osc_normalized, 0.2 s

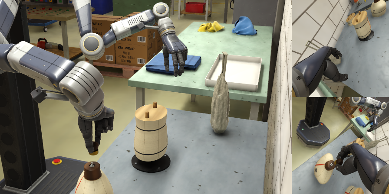R 463 -427 199, 1 0 -100, -27 96 0, 16, tips 15 31 123, 24 61 125, 6 64 125, -10 42 56, -22 42 51. L 510 160 210, 6 -6 -100, -69 71 -9, 66, tips 15 -6 124, 24 -87 126, 6 -87 125, -10 -40 66, -21 -39 60. Base. Camera 844 -1123 659, -30 87 -39, 95 33 0

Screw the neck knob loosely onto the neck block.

[-0.014, -0.013, -0.099, 0.001, -0.002, 0.025, 0.96, -0.006, -0.036, 0.019, 0.004, 0.019, 0.011, 0.001, 0.017, 0.007, 0.000, 0.000, 0.000, 0.000, 0.000, 0.000, 0.000, 0.000, 0.000, 0.000, 0.000, 0.000, -0.38, 0.000, 0.000, 0.000, 0.000, 0.000, 0.000, 0.000, 0.000, 0.000, 0.000, 0.000, 0.000, 0.000, 0.000, 0.000, 0.000, 0.000, 0.000]
